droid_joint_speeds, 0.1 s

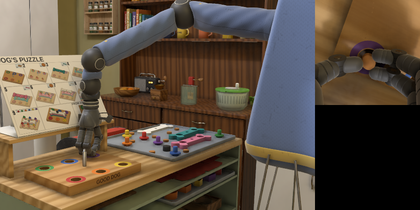R joints 101 5 -120 83 -62 14 60, 813 92 918, 1 0 -100, -32 95 0, 11, tips 0 -18 158, 15 16 160, -15 14 159. Torso joints 766. Base. Camera -244 1116 1338, 58 -80 -15, -81 -59 1

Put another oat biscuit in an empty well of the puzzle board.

[0.00, 0.03, 0.01, 0.02, 0.04, -0.01, -0.06, 0.93, 0.000, -0.020, 0.000, 0.000, 0.020, 0.000, 0.000, 0.020, 0.000, 0.000, 0.000, 0.000, 0.00]
